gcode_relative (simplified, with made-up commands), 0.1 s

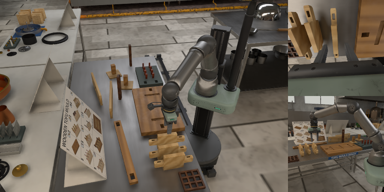R 634 -56 141, -1 0 -100, -80 -60 1, 46. Base. Camera 1421 211 969, -71 -36 -61, -45 90 -1

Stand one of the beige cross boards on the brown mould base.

G91 G1 X0.7 Y0.4 Z-3.4 A0.0 B0.0 C-0.2 S45.7
